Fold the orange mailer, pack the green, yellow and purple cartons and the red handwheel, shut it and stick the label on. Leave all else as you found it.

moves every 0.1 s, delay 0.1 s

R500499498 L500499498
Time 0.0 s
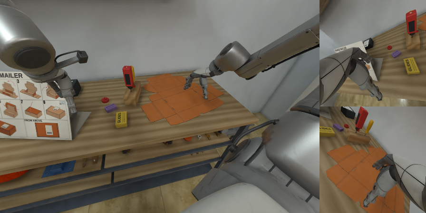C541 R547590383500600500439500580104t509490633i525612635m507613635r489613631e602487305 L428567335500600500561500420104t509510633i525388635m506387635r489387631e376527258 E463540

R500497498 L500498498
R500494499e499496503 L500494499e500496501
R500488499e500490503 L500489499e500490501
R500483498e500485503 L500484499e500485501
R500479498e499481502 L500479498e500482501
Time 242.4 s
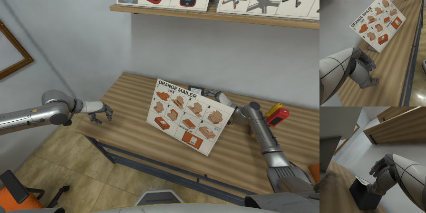C550 R579653391443554562463416539032t515527634i525575635m506575635r489576631e615628268 L428640343503600502416503446030t515473634i524426635m507427635r488426631e352564265 E497550

R485517509506500506500
R484510514
R486503514
R487500512500500500500
R489499511e495495515
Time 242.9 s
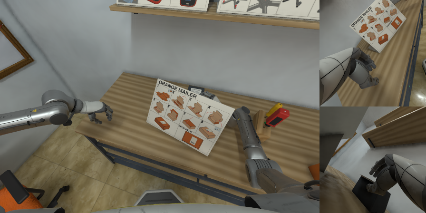C550 R571659397439544566470410532032t515527634i525575635m506575635r489576631e600633276 L429640342503600502416503446030t515473634i524426635m507427635r489426631e352564265 E497550

R493499507
hold
hold
Rt500501500i500499500m500498500r500498500
Rt501504500i500496500m500495500r500495500
Rm500495500r500495500
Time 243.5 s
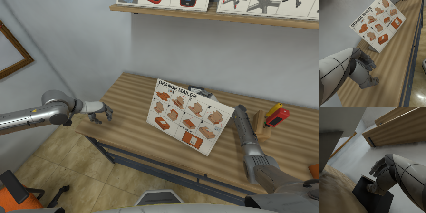C550 R569659399439544566470410532030t515528634i525574635m506574635r489574631e599632279 L429640342503600502416503446030t515473634i524426635m507427635r489426631e352564265 E497550

Rt501504500i500496500m500495500r500495500
Rt500503500i500496500m500495500r500495500
Rt500503500i500496500m500495500r500495500
Rt500503500i500496500m500495500r500495500
Rt501503500i500496500m500495500r500495500
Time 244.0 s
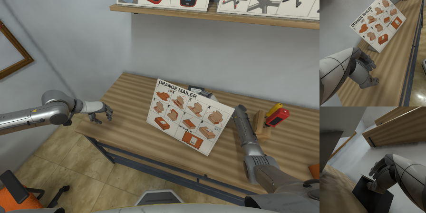C550 R569659399439544566470410532018t516533634i525568635m506566636r489567631e599632279 L429640342503600502416503446030t515473634i524426635m507427635r488426631e352564265 E497550

Rt501503500i500496500m500495500r500495500
Rt501503500i500495500m500495500r500495500
Rt501503500i500495500m500494499r500495500
Rt501503500i500495500r500495500
Rt501503500i500495500m500500499
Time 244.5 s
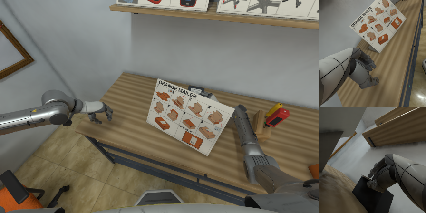C550 R569659399439544566470410532006t516538634i525561635m506559636r489559632e599632279 L429640343503600502416503446030t515473634i524426635m507427635r488426631e352564265 E497550

Rt501503501i500495500
Rt499500500i500499499m500499499
Rt501512495i499493496m500495498r500496498
Rt503525489i497486493m500491497r500494497
Rt504531484i496482491m499489495r500493497
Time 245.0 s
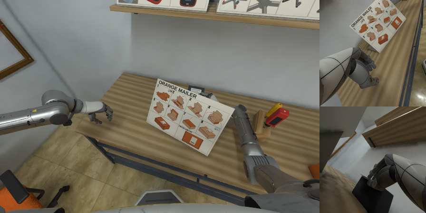C550 R569659400439544566470410532000t517541634i525557635m506558635r489557632e599632279 L429640343503600502416503446030t515473634i524426635m507427635r488426631e352564265 E497550

Rt503528486
Rt503528486i496483492
Rt503528486m500490495
Rt502527487r501493497
Rt502527487i501483492
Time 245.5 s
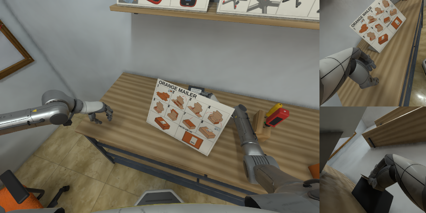C550 R569658400439543566470410532000t518544632i519555634m506557635r488556631e599632280 L429640343503600502416503446030t515473634i524426635m507427635r488426631e352564265 E497550

R500501499t502527487
R500497498t502527487
R499492496t502527487i498484493
R499486494t502528486i497485493
R499480492t502528486
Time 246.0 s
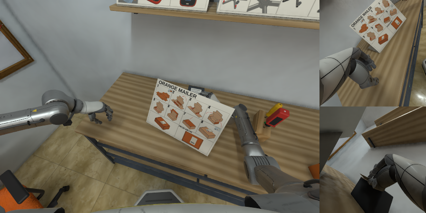C550 R569657399439544566470410532000t518544633i523555634m507555634r489555631e600632278 L429640342503600502416503446030t515473634i524426635m507427635r488426631e352564264 E497550

R499474494t501527487i499483492r499498499
R499471494t501527487
R501470494t501527487
R505470492501500500500t501526487i501481491e518494491
R513468487504500499500t500526487i502481490e519493489
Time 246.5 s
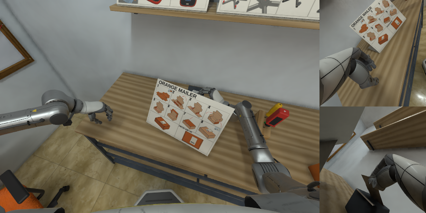C550 R568644397439545566470410533000t518545632i519556635m507554634r488551630e606632272 L429640343503600502416503446030t515473634i524426635m507427635r488426631e352564265 E497550

R521467483507500499500t500526487i500481491e518494486
R524470482507499499500t500526487i497484492e514496487
R521477484506499499500t500526487r501497499e510497490
R513487491504500499500t500526487i496485493r501496498e504498495
Rt500527487i494487493
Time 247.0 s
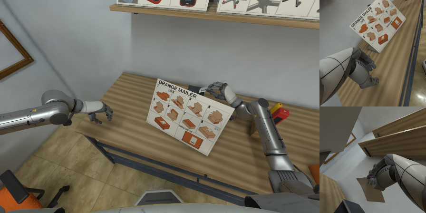C550 R578629389440540569467409524000t518544632i528555635m507555634r488554631e615629264 L428640343503600502416503446030t515473634i524426635m507427635r489426631e352564265 E497550

R500499499t500527487i493487494
Rt500526487i494485493
Rt500525487i496482491r500498499
Rt500526487i496479490m499490495
Rt500526488i493482492
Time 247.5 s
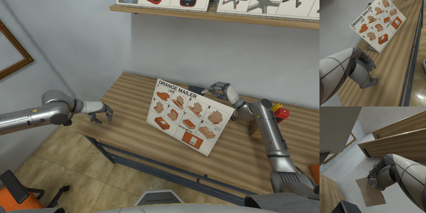C550 R579628389440539570467408523000t518545632i528556635m507555634r489553630e616629263 L429640343503600502416503446030t515473634i524426635m507427635r488426631e352564265 E497550

Rt500526488i492484493r500496498
Rt499526488i495481491r500498499
Rt499525488i497478489
Rt499525488i495480490 B499500499
Rt499525488m498489494 B493502492
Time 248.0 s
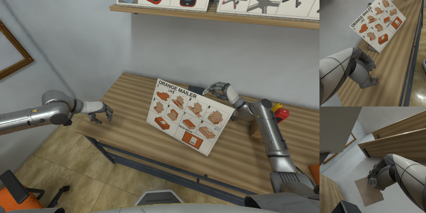C550 R579628389440539570467408523000t518546632i526556635m508555634r489552630e615629263 L428640343503600502416503446030t515473634i524426635m507427635r488426631e352564265 E497550

Rt499525488 B480507478
Rt499525488 B466512462
Rt499525488 B455515450
Rt499525488r500499500 B448518441
Rt499525488 B444520436
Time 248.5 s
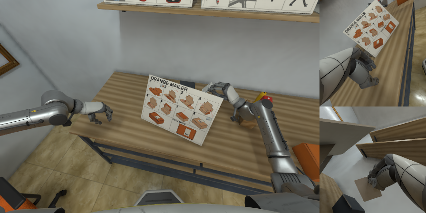C551 R579628387440539570467408523000t518546632i526556635m509555634r489552630e616629261 L428640341503600502416503446030t515473634i524426635m507427635r488426631e351563263 E497550

Rt499525488 B444521437
Rt499525488r500498499 B449519442
Rt499525488m496488493 B458515451
Rt499525488 B469510464
Rt499525488 B482506480
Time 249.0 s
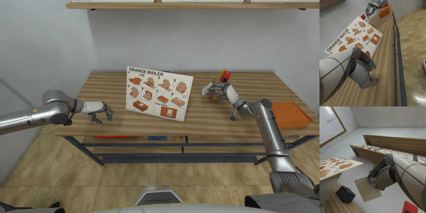C550 R579628389440539570467408523000t518546632i526556635m508555634r489552630e615629265 L429640343503600502416504446030t515473634i524426635m507427635r489426631e352564267 E497550

Rt498522490i495482491m501491495r500499500 B494501493
Rt497515494i496486494m502493497r500500501 B500495500
Rt497515494i496486493m502493496 B500488502
Rt497515494r500499500 B498482502
Rt497516494r500497499 B498477502
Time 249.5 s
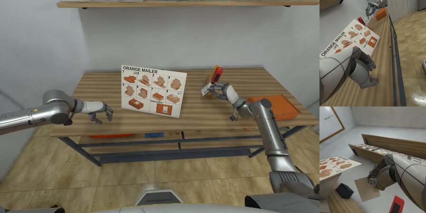C551 R579628388440540570467409523000t518545632i525555635m507554635r489552631e618629262 L429641342503600502416503446030t515473634i524426635m507427635r488426631e354564264 E497550

Rt497516494 B497471502
Rt497516493m498492495 B497465502
Rt497517493 B496460502
Rt497517493m499492496 B496455503
Rt496517493i497487494m500493496r500499499 B496450503
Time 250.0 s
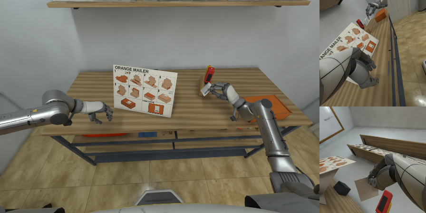C550 R579628389440539570467409523000t518545633i524555635m506554634r489550630e616629263 L429640343503600502416504446030t515473634i524426635m507427635r488426631e352564265 E497550

Rt496517493 B495446503
Rt496517493 B494442503
R501499499t496517493i499486494m499494497 B494438504
Rt496517493 B494435504
Rt496516493 B494432504
